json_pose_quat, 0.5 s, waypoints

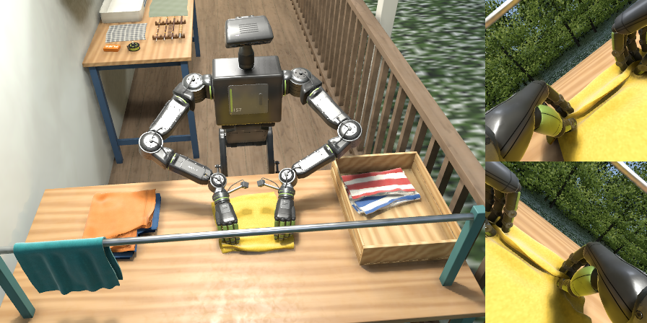R 581 -88 823, 45 13 -89, 87 15 46, 7, tips 16 35 126, 22 59 127, 4 55 127, -12 52 122, -28 50 109. L 579 73 824, 43 -13 -89, -88 15 -45, 9, tips 17 -32 126, 21 -55 127, 3 -56 127, -13 -50 122, -28 -54 109. Base. Camera 1617 -79 2119, -75 2 -66, 6 100 -3
{"right": {"position": [0.581, -0.088, 0.823], "rotation": [0.135, 0.621, 0.746, 0.198], "gripper": 0.007, "thumb": [0.016, 0.035, 0.126], "index": [0.022, 0.059, 0.127], "middle": [0.004, 0.055, 0.127], "ring": [-0.012, 0.052, 0.122], "little": [-0.028, 0.050, 0.109]}, "left": {"position": [0.579, 0.073, 0.824], "rotation": [0.127, -0.623, 0.747, -0.196], "gripper": 0.009, "thumb": [0.017, -0.032, 0.126], "index": [0.021, -0.055, 0.127], "middle": [0.003, -0.056, 0.127], "ring": [-0.013, -0.050, 0.122], "little": [-0.028, -0.054, 0.109]}, "base": [0.000, 0.000, 0.000]}

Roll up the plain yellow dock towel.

{"right": {"position": [0.583, -0.090, 0.818], "rotation": [0.153, 0.620, 0.740, 0.211], "gripper": 0.000, "thumb": [0.017, 0.057, 0.118], "index": [0.021, 0.045, 0.122], "middle": [0.005, 0.046, 0.123], "ring": [-0.012, 0.047, 0.121], "little": [-0.027, 0.050, 0.109]}, "left": {"position": [0.580, 0.074, 0.821], "rotation": [0.146, -0.621, 0.741, -0.211], "gripper": 0.000, "thumb": [0.018, -0.055, 0.118], "index": [0.020, -0.042, 0.122], "middle": [0.004, -0.047, 0.123], "ring": [-0.013, -0.047, 0.122], "little": [-0.028, -0.049, 0.109]}}
